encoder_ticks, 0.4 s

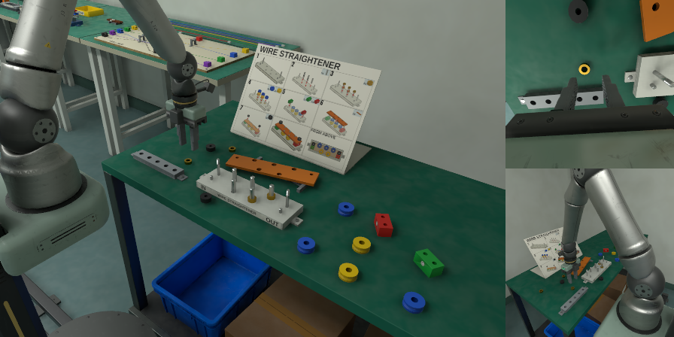R joints -11 25 -18 129 16 29 -20, 427 -36 71, 0 0 -100, 1 -100 0, 38. Torso joints 483. Base. Camera -240 -802 627, 66 53 -54, 63 -78 1
1926,2332,1841,3510,2227,2375,1816,38,483,0,0,2048

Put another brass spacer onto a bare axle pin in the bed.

1934,2369,1868,3513,2251,2334,1811,38,483,0,0,2048
